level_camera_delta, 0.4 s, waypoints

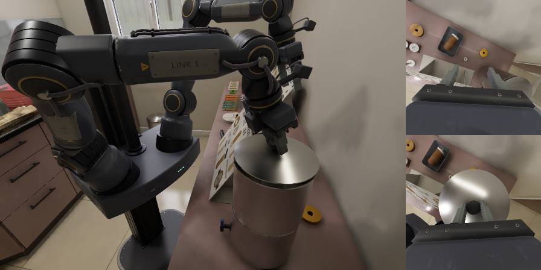R 157 270 385, 35 93 13, 36 0 -93, 31. L 267 206 619, 29 95 -13, 10 -16 -98, 69. Base. Camera 1445, -3 52 85, 100 5 0

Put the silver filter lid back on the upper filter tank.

R500508499500500500469 L500500500 B500500500
